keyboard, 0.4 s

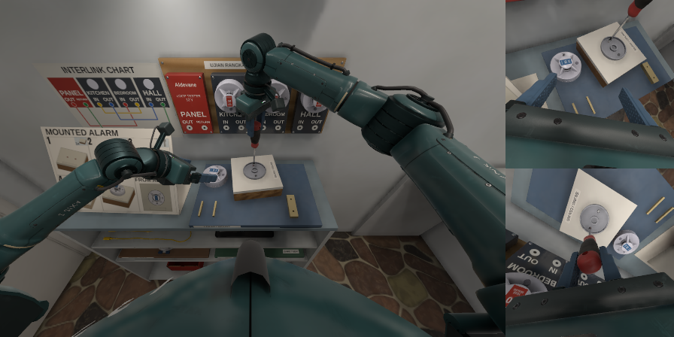R 8 286 461, -2 99 16, -68 10 -73, 32. L -159 357 351, 42 71 57, 81 -2 -58, 105. Base. Head -1 45. Camera 1351, 0 71 71, 100 0 0

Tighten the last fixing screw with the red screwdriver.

R> d1 k1 e49 j8 x32
